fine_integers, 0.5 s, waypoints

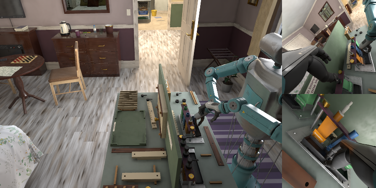R 382 -133 25, -1 -3 -100, 100 6 -1, 0, tips 15 39 124, 22 53 125, 4 52 125. L 440 152 339, 13 -16 -98, -63 75 -21, 49, tips 15 -15 124, 21 -79 125, 4 -79 125. Base. Camera 808 1016 1050, 1 -84 -54, -100 0 -2
38247,-13260,2459,21398,22828,-359,0,1523,3858,12421,2152,5308,12482,422,5220,12472,44046,15178,33918,-10485,28702,-3070,4941,1486,-1466,12423,2095,-7918,12522,392,-7897,12548,0,0,0

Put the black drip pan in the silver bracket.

37568,-13385,1357,20326,21635,2006,0,1643,4543,12207,2104,4951,12354,447,4804,12242,43997,15217,33902,-10485,28702,-3074,4908,1484,-1563,12418,2090,-7898,12520,388,-7891,12548,-12,15,4
